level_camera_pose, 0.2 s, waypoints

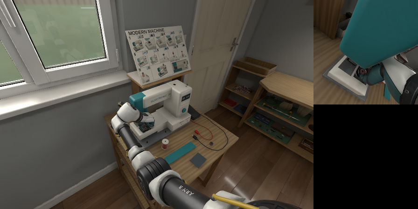R -42 613 579, 4 100 4, 74 -5 67, 15, tips 15 26 125, 15 68 126, 6 43 73, -10 40 64, -22 39 59. Base. Head -33 34. Camera 1415, 2 61 79, 100 -4 0
R489653395504600504574495567015t500500500i500500500m500500500r500500500l500500500 B500500500 E500500

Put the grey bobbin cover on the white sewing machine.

R489645395504600504574495567013i499500500m500500501r500500501 E501500
